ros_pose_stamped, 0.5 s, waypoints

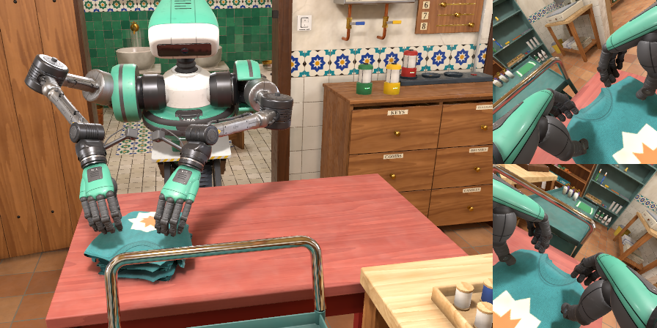R 673 -176 118, 3 21 -98, 100 7 4, 47, tips 15 16 124, 21 78 126, 4 77 126, -13 79 122, -28 80 110. L 692 -59 112, -4 -21 -98, -93 35 -3, 46, tips 15 -17 124, 21 -77 125, 4 -78 125, -12 -79 122, -27 -80 109. Base. Camera 1705 15 644, -93 10 -36, 12 99 -1
right_pose: {position: {x: 0.6731, y: -0.1758, z: 0.1179}, orientation: {x: -0.675, y: -0.730, z: -0.088, w: 0.063}}
right_gripper: {position: 0.0466}
right_thumb: {thumb_x: 0.0153, thumb_y: 0.0160, thumb_z: 0.1244}
right_index: {index_x: 0.0213, index_y: 0.0779, index_z: 0.1256}
right_middle: {middle_x: 0.0037, middle_y: 0.0774, middle_z: 0.1256}
right_ring: {ring_x: -0.0127, ring_y: 0.0786, ring_z: 0.1221}
right_little: {little_x: -0.0277, little_y: 0.0803, little_z: 0.1096}
left_pose: {position: {x: 0.6918, y: -0.0587, z: 0.1125}, orientation: {x: 0.564, y: -0.819, z: 0.073, w: 0.076}}
left_gripper: {position: 0.0458}
left_thumb: {thumb_x: 0.0150, thumb_y: -0.0165, thumb_z: 0.1245}
left_index: {index_x: 0.0208, index_y: -0.0771, index_z: 0.1251}
left_middle: {middle_x: 0.0038, middle_y: -0.0775, middle_z: 0.1251}
left_ring: {ring_x: -0.0125, ring_y: -0.0785, ring_z: 0.1221}
left_little: {little_x: -0.0271, little_y: -0.0799, little_z: 0.1090}
base: {forward: 0.0000, left: 0.0000, turn_left: 0.000}

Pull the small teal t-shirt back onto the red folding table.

right_pose: {position: {x: 0.6827, y: -0.1710, z: 0.0733}, orientation: {x: -0.672, y: -0.732, z: -0.089, w: 0.066}}
right_gripper: {position: 0.0463}
right_thumb: {thumb_x: 0.0151, thumb_y: 0.0159, thumb_z: 0.1244}
right_index: {index_x: 0.0213, index_y: 0.0777, index_z: 0.1256}
right_middle: {middle_x: 0.0037, middle_y: 0.0777, middle_z: 0.1256}
right_ring: {ring_x: -0.0128, ring_y: 0.0788, ring_z: 0.1221}
right_little: {little_x: -0.0277, little_y: 0.0801, little_z: 0.1096}
left_pose: {position: {x: 0.6973, y: -0.0644, z: 0.0710}, orientation: {x: 0.561, y: -0.821, z: 0.076, w: 0.078}}
left_gripper: {position: 0.0461}
left_thumb: {thumb_x: 0.0151, thumb_y: -0.0162, thumb_z: 0.1245}
left_index: {index_x: 0.0209, index_y: -0.0772, index_z: 0.1250}
left_middle: {middle_x: 0.0037, middle_y: -0.0778, middle_z: 0.1251}
left_ring: {ring_x: -0.0125, ring_y: -0.0783, ring_z: 0.1220}
left_little: {little_x: -0.0275, little_y: -0.0802, little_z: 0.1090}
base: {forward: -0.0001, left: 0.0000, turn_left: 0.000}
